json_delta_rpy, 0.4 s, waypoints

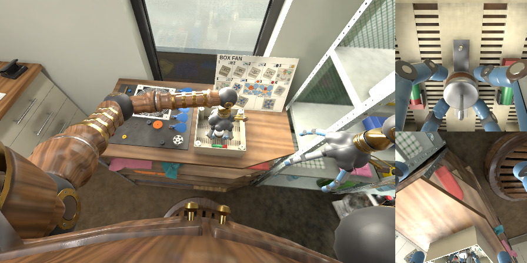R 366 -420 212, 9 15 -99, -25 96 12, 195, tips 0 -110 179, 109 0 179, 0 109 179, -109 0 179. L 554 -69 31, 0 0 -100, -71 -71 0, 60, tips 0 40 179, 40 0 178, 0 -40 179, -40 0 178. Base. Head 6 60. Camera 101 3 819, 49 5 -87, 10 -100 0

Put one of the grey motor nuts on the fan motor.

{"right": {"position": {"x": 0.1, "y": 0.0, "z": 0.0}, "rotation": {"roll": -0.1, "pitch": 0.0, "yaw": 0.0}, "thumb": {"thumb_x": 0.0, "thumb_y": 0.1, "thumb_z": 0.0}, "index": {"index_x": -0.1, "index_y": 0.0, "index_z": 0.0}, "middle": {"middle_x": 0.0, "middle_y": -0.1, "middle_z": 0.0}, "ring": {"ring_x": 0.1, "ring_y": 0.0, "ring_z": 0.0}}, "left": {"position": {"x": 0.6, "y": 0.0, "z": 12.4}, "thumb": {"thumb_x": 0.0, "thumb_y": -0.3, "thumb_z": -0.3}, "index": {"index_x": 0.0, "index_y": 0.0, "index_z": -0.2}, "middle": {"middle_x": 0.0, "middle_y": -0.2, "middle_z": 0.1}, "ring": {"ring_x": 0.0, "ring_y": 0.0, "ring_z": -0.2}}, "base": {"forward": 0.0, "left": -0.2, "turn_left": 0.0}, "head": {"pan": -0.1, "tilt": 0.0}}
